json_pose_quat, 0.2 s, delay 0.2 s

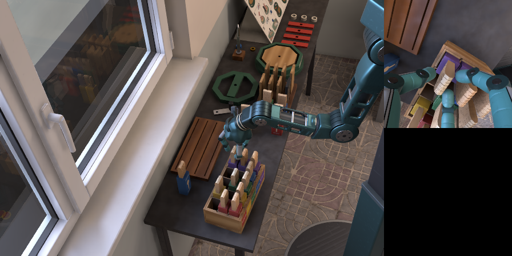R 314 346 163, 7 7 -99, -75 -65 -10, 32, tips 0 -29 153, 19 11 151, -19 11 151. Base. Camera -703 859 1527, 64 -23 -73, -42 -90 -9
{"arm": {"position": [0.314, 0.346, 0.163], "rotation": [0.048, -0.909, 0.413, -0.017], "gripper": 0.032, "thumb": [0.000, -0.029, 0.153], "index": [0.019, 0.011, 0.151], "middle": [-0.019, 0.011, 0.151]}, "base": [0.000, 0.000, 0.000]}

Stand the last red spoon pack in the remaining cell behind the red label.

{"arm": {"position": [0.314, 0.346, 0.170], "gripper": 0.045, "thumb": [0.000, -0.031, 0.152], "index": [0.026, 0.015, 0.152], "middle": [-0.027, 0.015, 0.152]}}
